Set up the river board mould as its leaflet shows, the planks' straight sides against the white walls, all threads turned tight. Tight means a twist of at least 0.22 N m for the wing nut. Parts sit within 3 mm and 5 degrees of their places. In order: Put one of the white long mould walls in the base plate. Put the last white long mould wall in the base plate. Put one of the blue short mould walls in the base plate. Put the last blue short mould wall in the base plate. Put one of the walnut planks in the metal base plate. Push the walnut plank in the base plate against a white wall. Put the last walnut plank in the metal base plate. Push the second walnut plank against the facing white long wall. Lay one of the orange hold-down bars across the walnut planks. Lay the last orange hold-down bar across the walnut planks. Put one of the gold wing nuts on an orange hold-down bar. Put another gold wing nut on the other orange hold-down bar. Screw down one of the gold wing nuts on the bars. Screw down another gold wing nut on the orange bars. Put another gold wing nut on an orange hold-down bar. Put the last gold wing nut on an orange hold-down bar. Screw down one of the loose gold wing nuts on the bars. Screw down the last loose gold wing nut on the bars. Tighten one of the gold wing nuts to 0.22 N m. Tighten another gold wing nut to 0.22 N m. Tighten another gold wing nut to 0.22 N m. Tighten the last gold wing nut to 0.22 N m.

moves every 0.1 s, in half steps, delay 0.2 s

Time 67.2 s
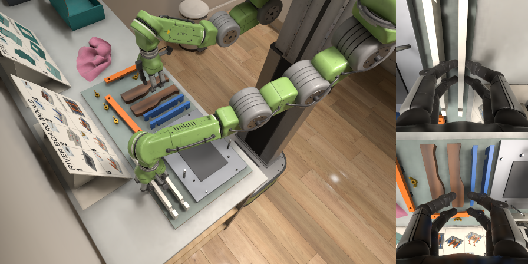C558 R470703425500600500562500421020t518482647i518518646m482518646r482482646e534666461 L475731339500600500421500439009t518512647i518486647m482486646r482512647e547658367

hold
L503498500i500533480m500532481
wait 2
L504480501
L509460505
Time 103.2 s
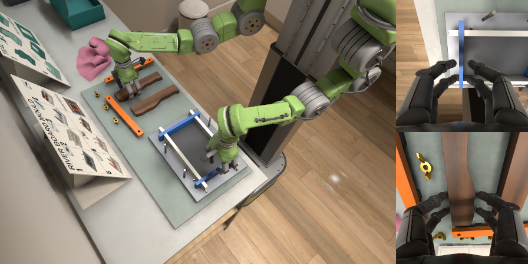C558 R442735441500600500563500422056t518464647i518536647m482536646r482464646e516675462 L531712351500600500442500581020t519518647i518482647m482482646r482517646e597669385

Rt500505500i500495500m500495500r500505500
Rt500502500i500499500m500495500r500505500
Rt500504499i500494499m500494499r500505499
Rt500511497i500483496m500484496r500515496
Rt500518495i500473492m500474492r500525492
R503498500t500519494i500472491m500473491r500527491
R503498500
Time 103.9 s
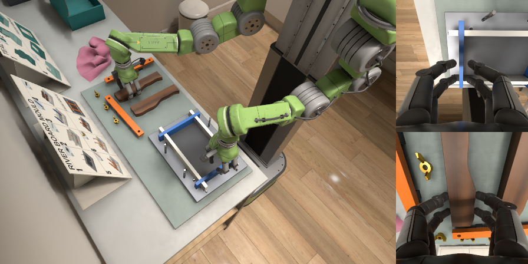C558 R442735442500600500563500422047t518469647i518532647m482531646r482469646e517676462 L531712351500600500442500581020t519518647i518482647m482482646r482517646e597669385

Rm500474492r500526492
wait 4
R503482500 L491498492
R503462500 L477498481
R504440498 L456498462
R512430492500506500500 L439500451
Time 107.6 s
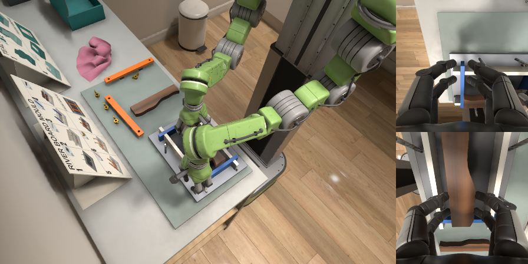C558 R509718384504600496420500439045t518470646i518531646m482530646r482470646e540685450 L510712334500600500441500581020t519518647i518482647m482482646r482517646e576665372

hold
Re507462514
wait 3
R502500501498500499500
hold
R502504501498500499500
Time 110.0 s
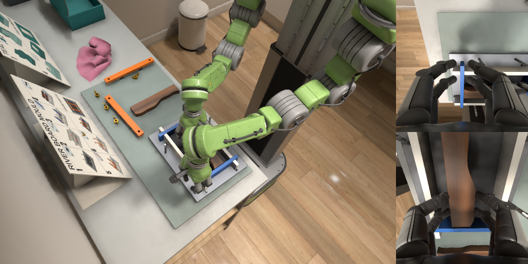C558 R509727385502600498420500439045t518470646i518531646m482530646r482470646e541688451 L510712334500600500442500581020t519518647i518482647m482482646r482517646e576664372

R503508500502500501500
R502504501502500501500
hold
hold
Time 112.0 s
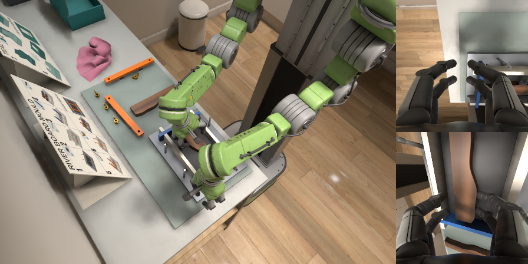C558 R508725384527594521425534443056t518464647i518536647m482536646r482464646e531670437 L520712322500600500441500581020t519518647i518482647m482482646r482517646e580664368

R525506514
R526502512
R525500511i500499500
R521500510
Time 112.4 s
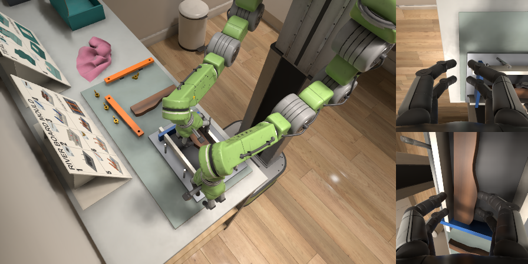C558 R512726386530593523426537444057t518464647i518537647m482536646r482464646e533670439 L520712322500600500442500581020t519518647i518482647m482482646r482517646e580664368

R513500509501500498500
R506500505i500498500
R497498497
R490492494
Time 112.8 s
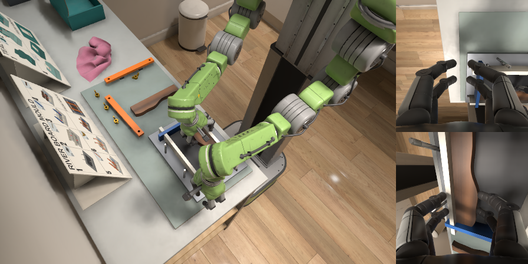C558 R516726388530593523426538444058t518464647i518538647m482537646r482464646e535670441 L520712322500600500441500581020t519518647i518482647m482482646r482517646e580664368

R490476497
R489462504497494500500t500499500i500501500m500501500r500498500
R471460522487476500500i500502500
R449466541480458499500t500499500
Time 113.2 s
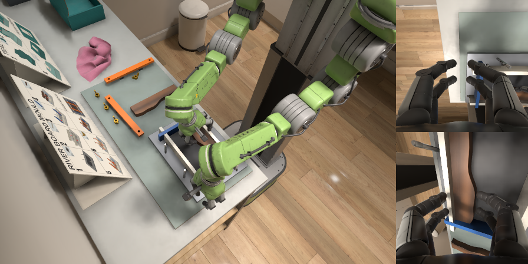C558 R515723387530592523427538444056t518464647i518536647m482536646r482464646e534667440 L520712322500600500442500581020t519518647i518482647m482482646r482517646e580664368

R429478555476444500500
R421488562475434502500
R418500562475430502500
R417508563475430505500e496518533 Le498498499
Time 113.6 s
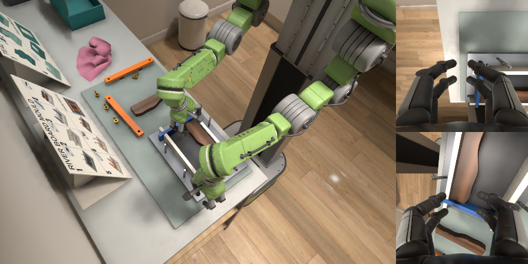C558 R503717395524595518449528419058t518463647i518537647m482537646r482463646e534662445 L520712322500600500442500581020t519518647i518482647m482482646r482517646e580664368

R417518563478430507500e495530530 Le498496499
R418526562481428507500 L502498501
R418530562482428508500
R418530562482428511500
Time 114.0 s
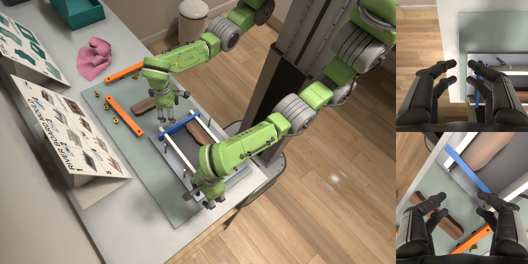C558 R485720407514598510495511401058t518463647i518537647m482537646r482463646e533664453 L520712322500600500441500581020t519518647i518482647m482482646r482517646e580664368

R422530560484432513500
R429528555487438512500
R448522542492454509500
R467514527496470507500
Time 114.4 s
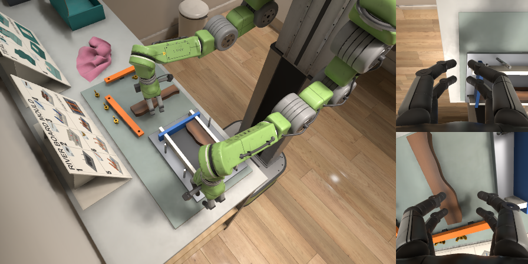C558 R470725418506600503539501408058t518463647i518537647m482537646r482463646e531668458 L519712322500600500441500581020t519518647i518482647m482482646r482517646e580663368

R484506513498484506500
R495500503499494504500
hold
R502500501
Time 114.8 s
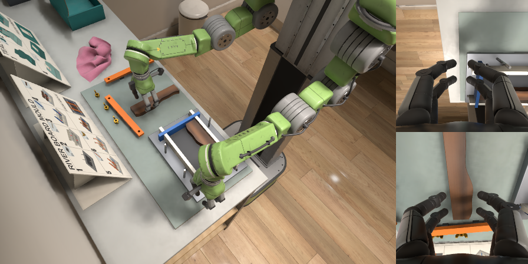C558 R461729424501600499561499420058t518463647i518537647m482537646r482463646e530669460 L519712322500600500441500581020t519518647i518482647m482482646r482517646e580663368

hold
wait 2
R503510503
R503520503
R503526503
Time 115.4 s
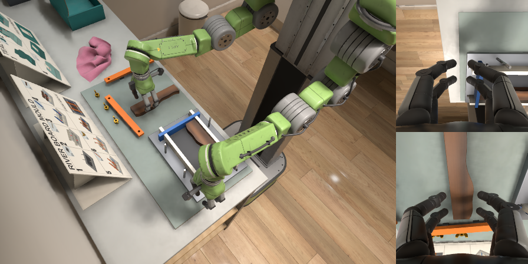C558 R461729424500600500560500420058t518463647i518537647m482537646r482463646e530669460 L519712322500600500441500581020t519518647i518482647m482482646r482517646e580663368

R503524500t500503500i500497500m500497500r500503500
R503514500t500505500i500495500m500495500r500505500
R502504501t500505500i500495500
Rt500505500i500495500m500495500r500505500
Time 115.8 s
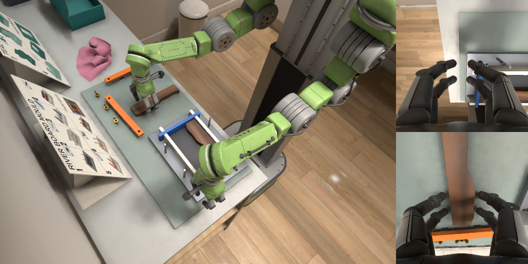C558 R461733425500600500560500420058t518463647i518537647m482537646r482463646e530672460 L519712322500600500441500581020t519518647i518482647m482482646r482517646e580663368

Rt500505500i500495500m500495500r500505500
Rt500501500i500499500m500495500
Rt500503499i500495499m500495499r500504499
Rt500511497i500484496m500485496r500514497
Rt500518495i500474492m500475493r500524493
Rt500520494i500472491m500473491r500527491
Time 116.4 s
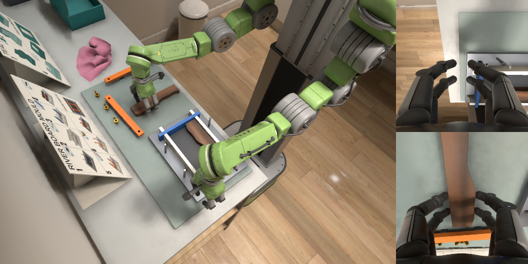C558 R461735425500600500560500420049t518468647i518533647m482532647r482468647e530672460 L519712322500600500441500581020t519518647i518482647m482482646r482517646e580663368

Rr500526492
Rm500474492
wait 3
R500500500
hold
hold
R503498500500498500500
hold
hold
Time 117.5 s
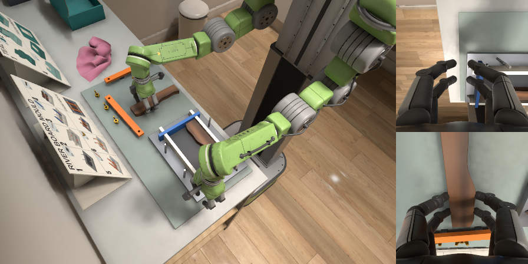C558 R461735424500600500560500420045t518470646i518531646m482530646r482470646e530672460 L520712322500600500441500581020t519518647i518482647m482482646r482517646e580663368

R502482501 L515498486499496502500
R504464498 L527498468499492502500
R516446487500490500500 L544498448500488500500
R532440469502478501500 L554500433500484500500
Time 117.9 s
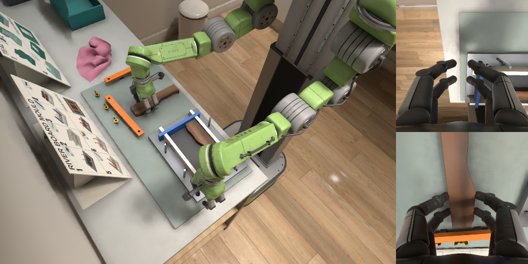C558 R461734424500600500561500421045t518470646i518531646m482530646r482470646e530672460 L520712321500600500441500581020t519518647i518482647m482482646r482517646e580664368

R554444443502460501500 L551500441500486500500
R573452423503444500500 L536498457500490500500
R582456413503436500500 L521498478
R584458411503436500500
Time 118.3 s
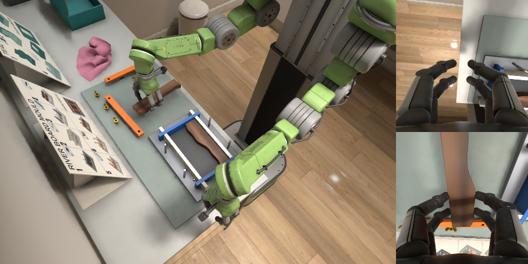C558 R465724420499600500569501428045t518470646i518531646m482530646r482470646e533667459 L529712311500600500434500575020t519518647i518482647m482482646r482517646e583663363

R585460412504434498500
R587462411504434498500
R586480408503434497500
R588498407503432497500
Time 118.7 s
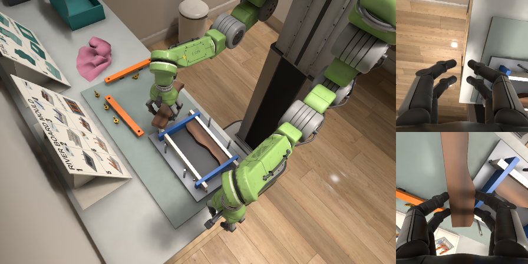C558 R484714400498600502596503471045t518470646i518531646m482530646r482470646e537663455 L532712307500600500432500573020t519518647i518482647m482482646r482517646e584663362

R588512407503432497500
R586518408501432498500
R581518414501436498500
R573516423501444498500
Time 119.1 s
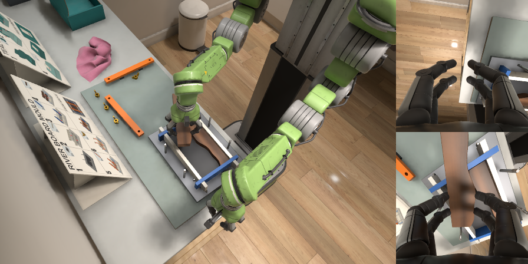C558 R502713380497600504598502520045t518470646i518531646m482530646r482470646e539661446 L532712307500600500432500573020t519518647i518482647m482482646r482517646e584663362

R554516446501460498500
R532516469498476499500
R513510488498488499500
hold
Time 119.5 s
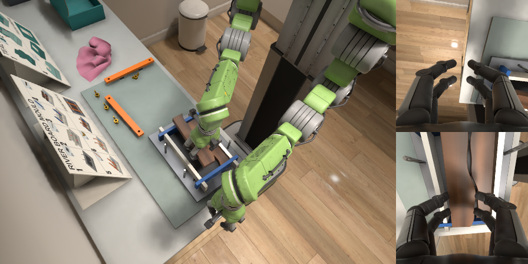C558 R517717364496600506583500556045t518470646i518531646m482530646r482470646e541660435 L532712306500600500432500573020t519518647i518482647m482482646r482517646e584663362

R500500503
hold
hold
hold
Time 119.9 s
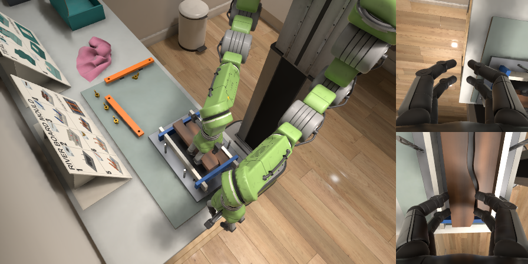C558 R519718362496600505580500561045t518470646i518531646m482530646r482470646e542661434 L532712307500600500432500573020t519518647i518482647m482482646r482517646e584663362

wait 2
R499498504502502501500
R499502504 L500498503
R500506503
R502508501
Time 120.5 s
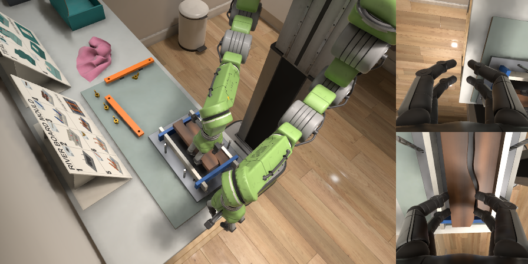C558 R519719362496600505580500560045t518470646i518531646m482530646r482470646e542661434 L532712306500600500432500573020t519518647i518482647m482482646r482517646e584663362

R503508500
R503508500
R503508500
R502508501
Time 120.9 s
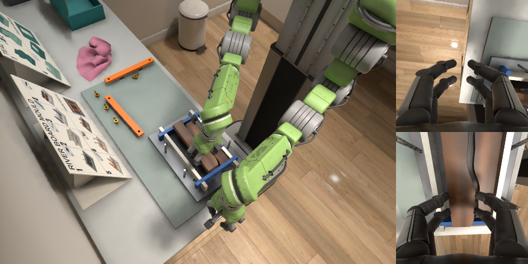C558 R519720362496600506580500560045t518470646i518531646m482530646r482470646e542662433 L532712306500600500432500573020t519518647i518482647m482482646r482517646e584663362

R500510503498500499500
R500510503
R499510504497500500500
R499508504496500499500
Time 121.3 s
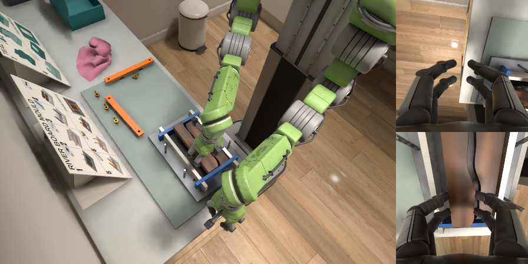C558 R519723362496600506580500560045t518470646i518531646m482530646r482470646e542663433 L532712306500600500432500573020t519518647i518482647m482482646r482517646e584663362

R500510506
R500510503497500497500
R500510503
R500510503498500499500
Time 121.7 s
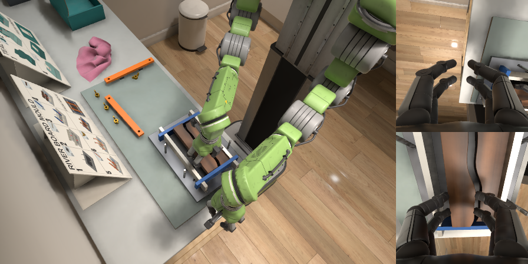C558 R519725362497600504580500560045t518470646i518531646m482530646r482470646e542665434 L532712306500600500432500573020t519518647i518482647m482482646r482517646e584663362

R500508503497500500500
R500508503496500499500
R500508503
R502506504
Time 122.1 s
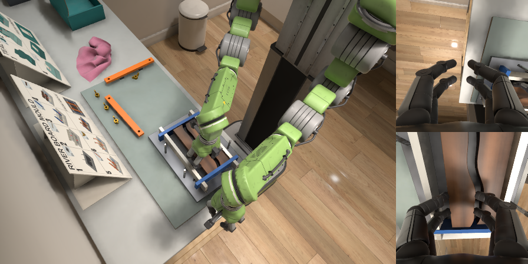C558 R519727362499600503580500560045t518470646i518531646m482530646r482470646e541666435 L532712306500600500432500573020t519518647i518482647m482482646r482517646e584663362

hold
hold
hold
Rt500518495i500474492m500475492r500525492
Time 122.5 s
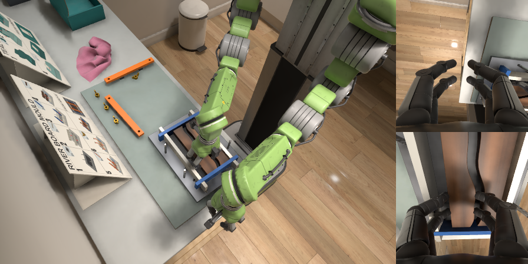C558 R519729362499600501580500560045t518470646i518531646m482530646r482470646e541667436 L532712306500600500432500573020t519518647i518482647m482482646r482517646e584663362

R500498503t500509498i500487497m500488497r500512497
Rt500499500i500500501m500500501r500500501
Ri500501500m500501500r500499500
R500498503t500499500i500502500m500502500r500499500
Rt500499500i500502500m500502500r500498500
R500496503t500497500i500504500m500504500r500497500
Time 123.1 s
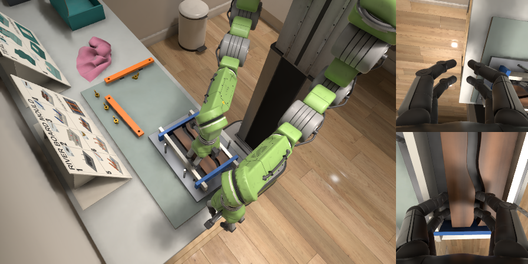C558 R519729362499600501580500560048t518468646i518532647m482531647r482468647e541667436 L532712306500600500432500573020t519518647i518482647m482482646r482517646e584663362

R502496504495500506500i500505500m500505500r500496500
R502492504490500512500m500505500r500495499
R505490507482500524500i500504500m500504500
R506486508476500532500i500504500m500504500r500499500
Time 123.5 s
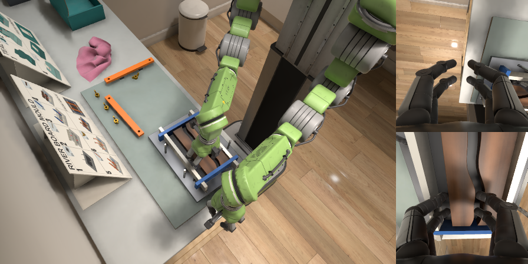C558 R519728362498600500580502560053t518465646i518534647m482533646r482467647e542667437 L532712306500600500432500573020t519518647i518482647m482482646r482517646e584663362

R508486509474500533500
R505488507475500529500r500501500
R494498500483500520500
R483506496492500509500
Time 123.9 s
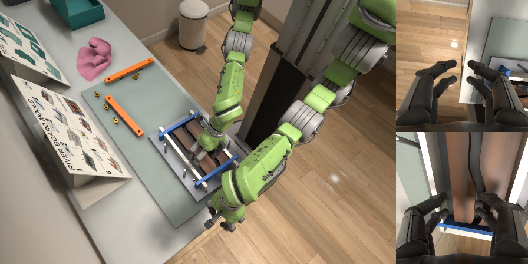C558 R519726362481597487578523558055t518465646i518536646m482535646r482464646e547672448 L532712306500600500432500573020t519518647i518482647m482482646r482517646e584663362

R478508492497500503500
R475506492m500499500
R475502492
R480500493i500499500m500498500
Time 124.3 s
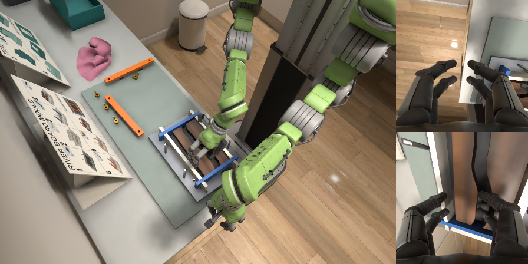C558 R516726361470593477574538555058t518465646i518538646m482537646r482465646e548675451 L532712307500600500432500573020t519518647i518482647m482482646r482517646e584663362

R485498495i500497500
hold
R506494505i500497500m500497500
R512490510
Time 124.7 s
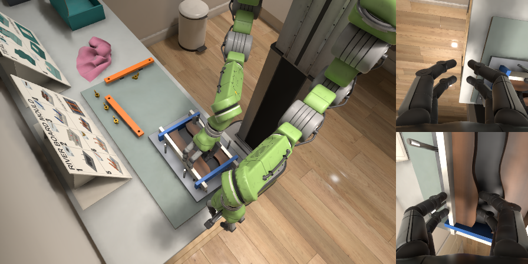C558 R512726359470593477574538555059t518465646i518539647m482537646r482465646e547675449 L532712306500600500432500573020t519518647i518482647m482482646r482517646e584663362

R509478511
R499466510t500503500i500497500m500498500r500502500
R473460522503498497500t500508500i500492500m500493500r500508500
R444462541506498492500t500512500i500488500m500489500r500511500
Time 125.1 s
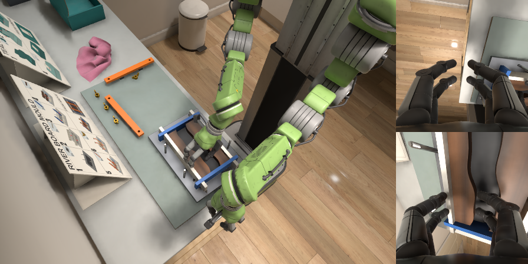C558 R513725360470593477574538555056t518465646i518536647m482535646r482465646e548674450 L532712306500600500432500573020t519518647i518482647m482482646r482517646e584663362

R418468556509498489500t500502500i500496500m500496500r500503500
R403476567511498491500t500508498i500487497m500487497r500512497
R396484572512496489500t500503500i500497500m500497500r500503500e467496498 Le498498499
R396492572510496488500t500505499i500494499m500495499r500505499e460498492
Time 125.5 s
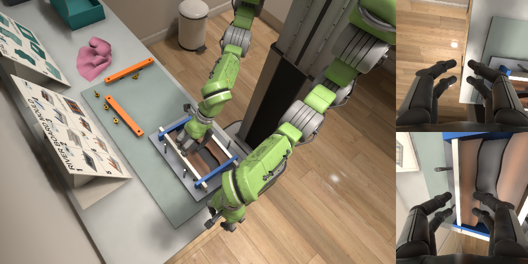C558 R503717368474594480575533557037t518474647i518527647m482527646r482473646e545671452 L532712306500600500432500573020t519518647i518482647m482482646r482517646e584663362

R395502571510496488500t500510498i500486496m500487497r500513497e454492489
R398514571512496489500t500501500i500499500m500500501r500500501
R398524571512496489500t500497502i500504502m500504502r500497502
R398528571511498491500t500494502
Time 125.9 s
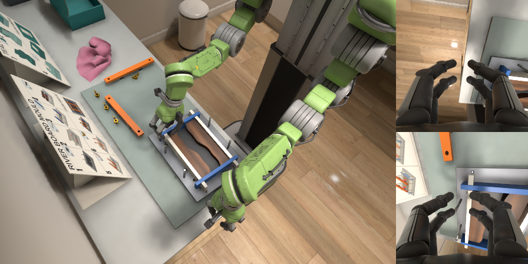C558 R481715382483598486576522562024t518479645i518520645m482520645r482479645e537670452 L532712307500600500432500573020t519518647i518482647m482482646r482517646e584663362

R399530569511498491500m500504501
R402532569509496489500
R407530565508496491500
R417528558508498494500
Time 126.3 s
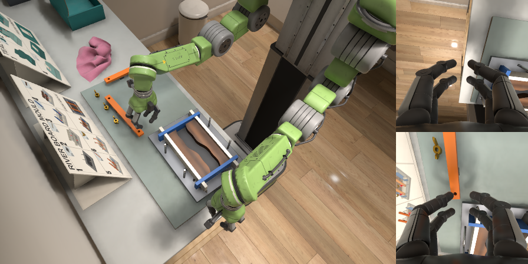C558 R463720395491599493576512564029t518477647i518522647m482523647r482477646e525667449 L532712307500600500432500573020t519518647i518482647m482482646r482517646e584663362

R440520543507498495500
R461512527505498497500
R483504514
hold
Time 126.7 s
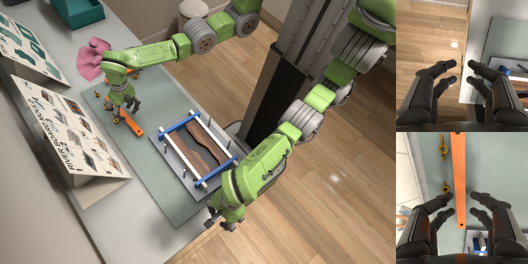C558 R443727409500600499574501567031t518477647i518523647m482523647r482477647e511664448 L532712307500600500432500573020t519518647i518482647m482482646r482517646e584663362

R502498501
hold
hold
hold
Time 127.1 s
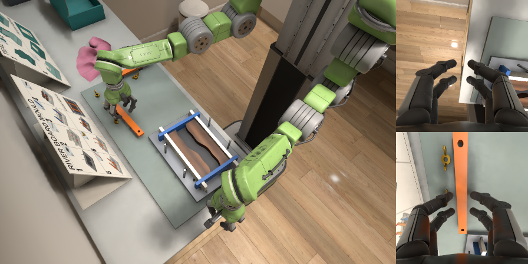C558 R440728410500600500574500567031t518477647i518523647m482523647r482477647e508663447 L532712307500600500432500573020t519518647i518482647m482482646r482517646e584663362

hold
R503512500
R504524501
R504528501
R502526501t500503500i500496500m500497500r500503500
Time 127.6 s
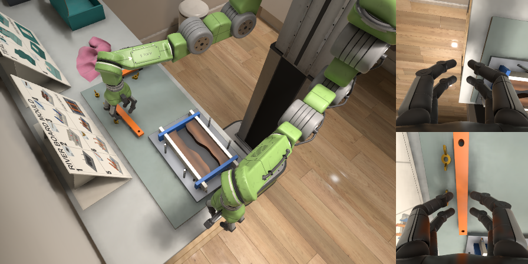C558 R440730410500600500574500567031t518477647i518523647m482523647r482477647e508664447 L532712307500600500432500573020t519518647i518482647m482482646r482517646e584663362

R502516501t500505500i500494500m500495500r500505500
Rt500505500m500495500r500505500
Rt500505500i500494500m500495500r500505500
Rt500503500i500499500m500495500r500505500
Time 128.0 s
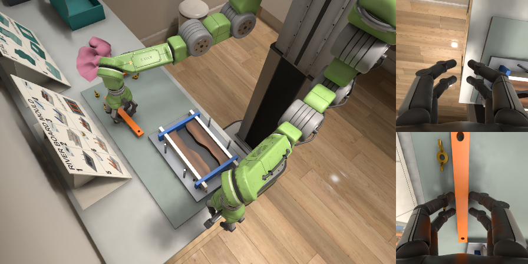C558 R440734410500600500574500567023t519480647i518520647m482520647r482480647e508666447 L532712307500600500432500573020t519518647i518482647m482482646r482517646e584663362

Rt500505498i500492497m500494498r500507498
Rt500513494i500480491m500482492r500519492
Rt500521490i500469484m500471485r500529485
Rt500522489i500467483m500469483r500532483
R502498501m500469484r500531484
hold
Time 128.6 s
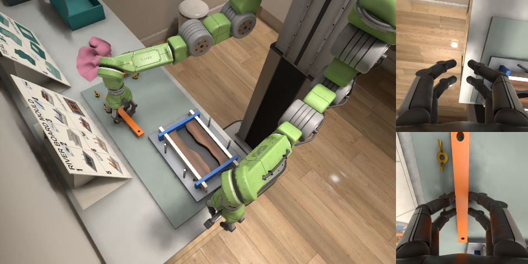C558 R440734410500600500574500567018t519483646i518517646m482517646r482483646e508666447 L532712307500600500432500573020t519518647i518482647m482482646r482517646e584663362

Rt500521490
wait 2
R504480501
R510460498500496500500
R533444483500484500500
R561438465500470500500
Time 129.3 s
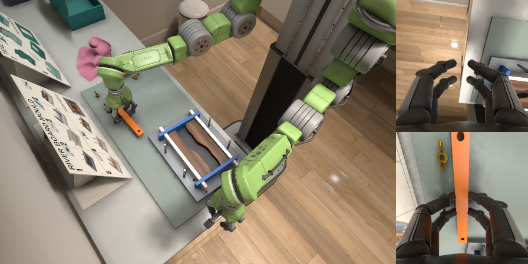C558 R440733410500600500574500567018t519483646i518517646m482517646r482483646e508666447 L532712307500600500432500573020t519518647i518482647m482482646r482517646e584663362

R588440449500456500500
R604450439501448498500e555478491 Le497502497
R614462434501442498500
R617470431501440498500e553498490
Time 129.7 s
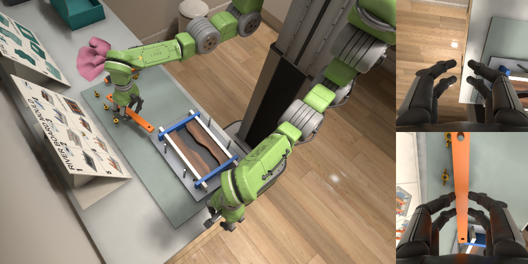C558 R451721404499600500560501580018t519483646i518517646m482517646r482483646e516663447 L532712307500600500432500573020t519518647i518482647m482482646r482517646e584663362

R619478431500440497500e547514488
R618476433500440497500e541516485 Le497502497
R618478433500438497500e537506481
R619480431500438497500e534496479
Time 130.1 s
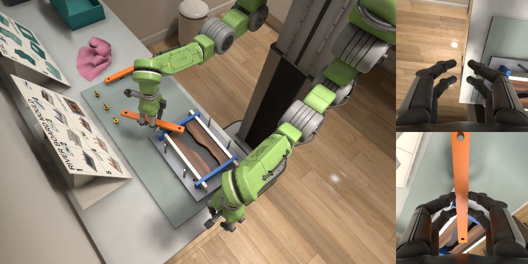C558 R472715392499600500527500596017t519483646i518517646m482517646r482483646e528662446 L532712307500600500432500573020t519518647i518482647m482482646r482517646e584664362

R619490431500438497500
R618502432500440497500
R613514436498444499500
R602516442498448499500
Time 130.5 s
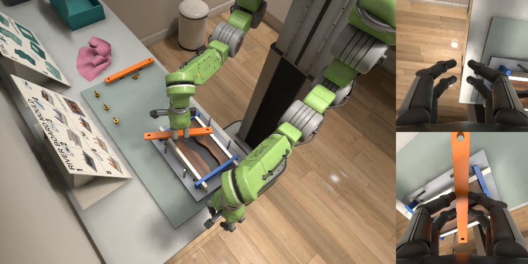C558 R496711377499600500483500599017t519483646i518517646m482517646r482483646e536662442 L532712306500600500432500573020t519518647i518482647m482482646r482517646e584663362

R578516458498460499500
R552510473498474499500
R526506488498486499500
hold
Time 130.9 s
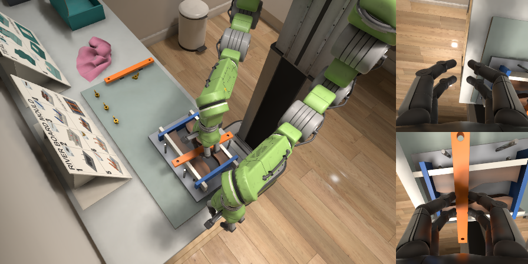C558 R520714363500600500445499584017t519483646i518517646m482517646r482483646e542663437 L532712306500600500432500573020t519518647i518482647m482482646r482517646e584663362

hold
hold
hold
hold
